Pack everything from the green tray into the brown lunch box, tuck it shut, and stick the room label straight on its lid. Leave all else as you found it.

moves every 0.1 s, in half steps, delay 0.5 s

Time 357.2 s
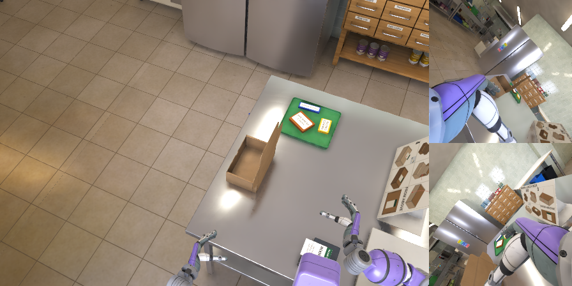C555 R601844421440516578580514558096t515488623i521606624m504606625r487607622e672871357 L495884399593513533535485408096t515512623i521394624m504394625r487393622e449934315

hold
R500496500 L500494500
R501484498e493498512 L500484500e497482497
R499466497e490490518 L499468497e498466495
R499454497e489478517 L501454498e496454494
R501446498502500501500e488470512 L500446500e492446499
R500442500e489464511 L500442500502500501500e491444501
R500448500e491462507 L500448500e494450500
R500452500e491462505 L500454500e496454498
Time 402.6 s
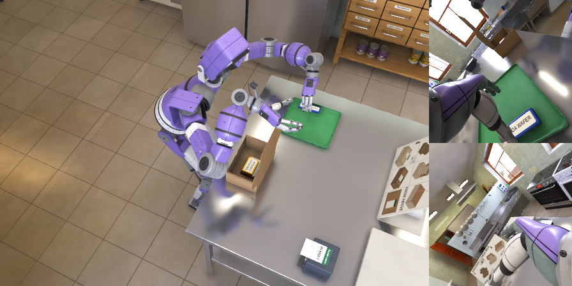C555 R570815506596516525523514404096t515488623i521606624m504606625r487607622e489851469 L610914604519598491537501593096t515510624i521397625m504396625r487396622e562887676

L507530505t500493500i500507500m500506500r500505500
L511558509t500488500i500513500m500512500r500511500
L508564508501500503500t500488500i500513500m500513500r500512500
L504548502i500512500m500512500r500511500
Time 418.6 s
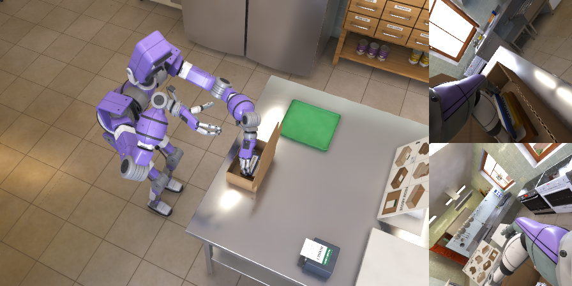C555 R493815504596516524521514403096t515488623i521606624m504606625r487607622e412851467 L531921516528595485546501589096t515514622i521399626m503390625r487399622e498889606

Rt514490492i502507496m500518491r498516489
Rt517494492i501507496m500515492r499514490
Rt519498493i501507496m500511494r499510493
Rt518500494i501507496m500507496r499506495
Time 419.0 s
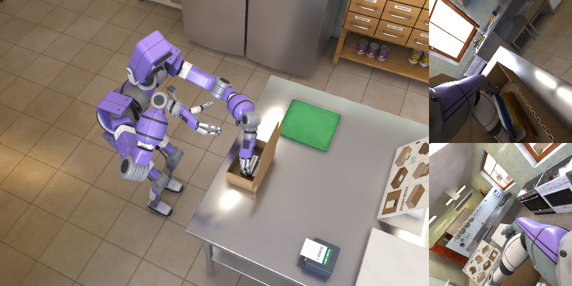C555 R493815503596516524521514403096t519485622i521607624m504610625r487611620e412851467 L531922516528595484546501589096t515514622i521399626m503390625r487399622e498890607

Rt516501493i501507496m501506496
Rt517500491i501507496m501506496
Rt516498489i501507496m500505497
Rt514500490i500507495m500503498
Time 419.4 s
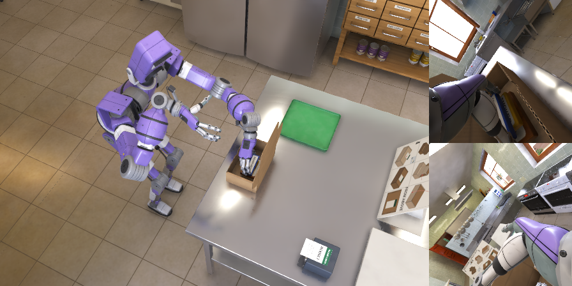C555 R493815503596516524521514403096t543468611i523614620m504636615r484634607e412851467 L531922516528595484546501589096t515514622i521399626m503390625r487399622e498890607

Rt515499486i500507495
Rt515499485i500507495
Rt514503487i501507495
Rt513504487i501506495
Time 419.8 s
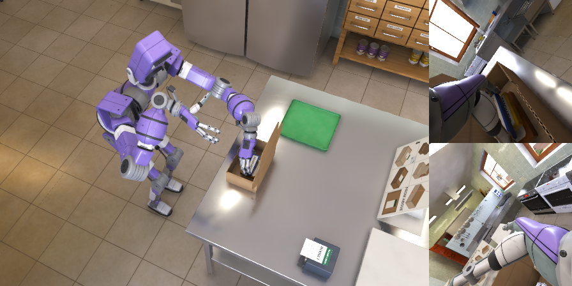C555 R493815503596516524521514403096t567472604i524621617m504645609r483640602e412851467 L531922516528595484546501589096t515514622i521399626m503390625r487399622e498890607

R503500499t513504484i501506494
Rt512505484i501506494
Rt511505483i501506494
Rt510506484
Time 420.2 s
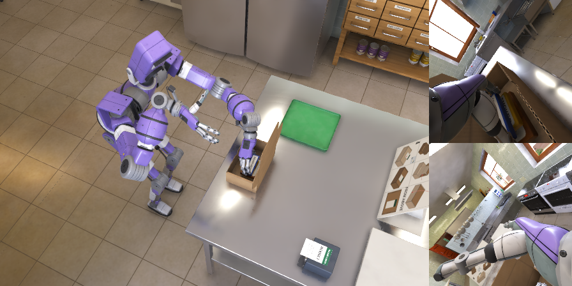C555 R493815503596516524521514403096t587475590i525629612m504648607r483640602e412851467 L531922516528595484546501589096t515514622i521399626m503390625r487399622e498890607

Rt508507484i500506494
Rt507505482 L500500500500500500500t497491502r500502501
Rt505503481
Rt504505485i500500499
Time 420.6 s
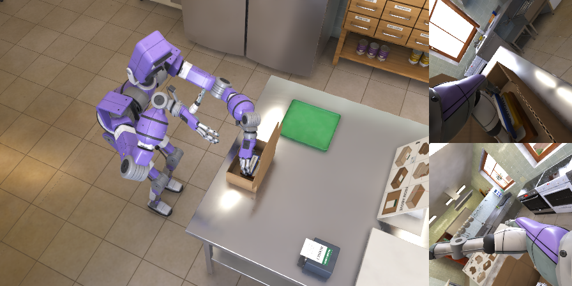C555 R493815503596516524521514403096t603481575i525634607m504648607r483640602e412851467 L531922516528595484546501589096t515514622i521399626m503390625r487399622e498890607

Rt503506485i500499501
Ri500499501 L500500500500500500500
Rt501502494
hold
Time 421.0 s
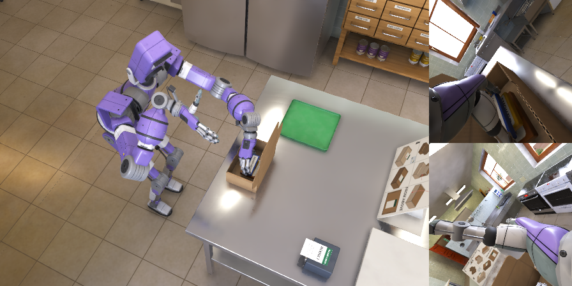C555 R493815503596516524521514403096t617493553i526640601m504648607r483640602e412851467 L531921516528595484546501589096t515514622i521399626m503390625r487399623e498890607

Rt500500499
Lt498493502m501510502r500501500
Lt500498501i500499500m500503501r500501500
R498504495503500499500 L500494500502500501500t500501500m500499500r500499500
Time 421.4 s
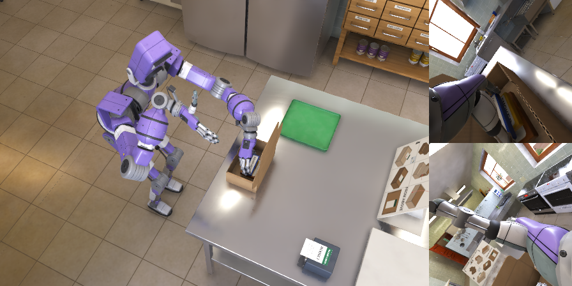C555 R493815503596516524521514403096t622500534i526640601m504648607r483640602e412851467 L531921516528595484546502589096t514515622i521399626m504390625r487399623e498890607

R500518480510498496500 L500474500504500500500t500501499i500498499m500499499r500498500
R500532463518496493500 L502446501t500501498i500498499m500498498r500497500
R500544444527494492500 L500420500t500503498i500495498m500497497r500495498
R500554433534494491500 L501408507499498502500t501507496i500487493m500493494r500487493
R501558431535494489500 L504430528494490508500t502508496i500487493r500488493
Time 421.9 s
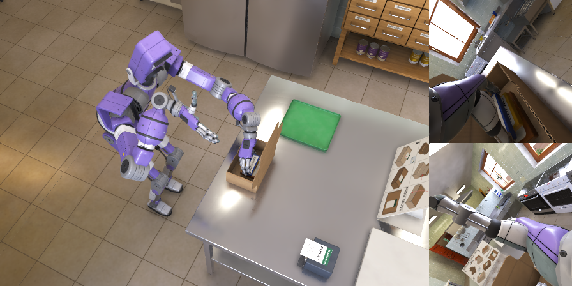C555 R493815503596516524521514403096t622501531i526640602m504648607r483640602e412851467 L531921516528595484546502589096t514516621i521399626m503389625r487399623e498890607

R503560430535494489500 L506458552488482514500t506505497i500490494r500490494
R503558430537494489500 L508490568483478519500t500502499m501499499
R503556432537494489500 L508508573483478521500
R502560429538492488500 L510516576483478521500
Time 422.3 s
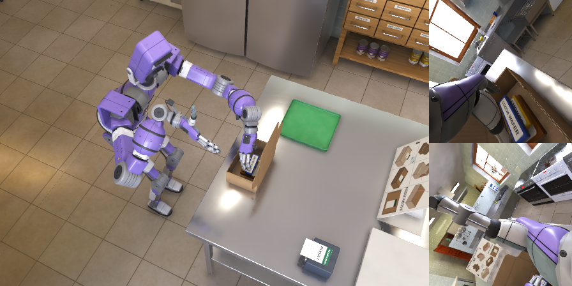C555 R493822495596507529526528408096t622501531i526640602m504648607r483640602e403858465 L531909517528595485546500589096t514518619i521395624m503386622r487394622e500885606

R501558431535492489500 L508514573483478521500r500499500
R501558431535494489500 L508514573483476521500t498500499e481534585
R503558432535494489500 L510516576484476522500t500500499
R504556434535494489500 L510516576483476521500
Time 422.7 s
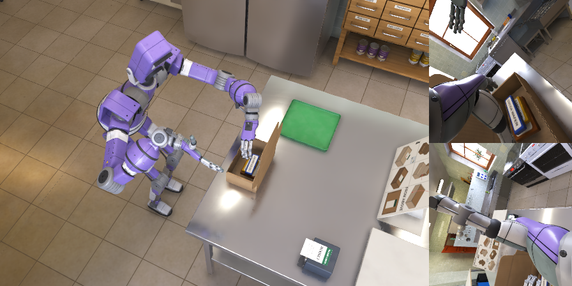C555 R494834480594491533533550420096t622501531i526640602m504648607r483640602e385867463 L532901528520596479534513593096t517524616i521383617m504381618r487382615e502885616

R503552441532494492500 L507516570483478519500t501500500
R500538452523498492500 L505514561487482516500
R500524470515500495500 L505510545490486513500
L503506525
